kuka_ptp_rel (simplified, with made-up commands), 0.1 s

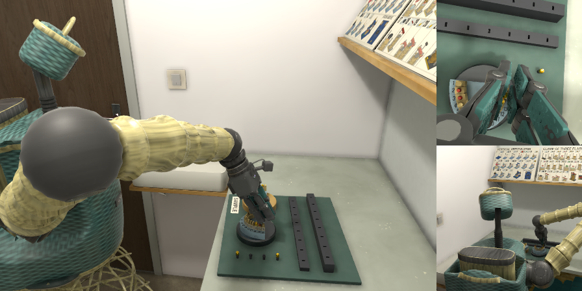R joints 138 40 51 127 -93 -67 97, 662 -151 109, 45 -12 -88, -27 -96 0, 8. Torso joints 492. Base. Camera 555 -885 646, -2 91 -40, 100 1 -4

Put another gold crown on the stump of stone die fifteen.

PTP_REL {A1 -0.10, A2 -0.05, A3 -0.08, A4 0.04, A5 -0.17, A6 0.09, A7 0.14}
GRIP(0.1)
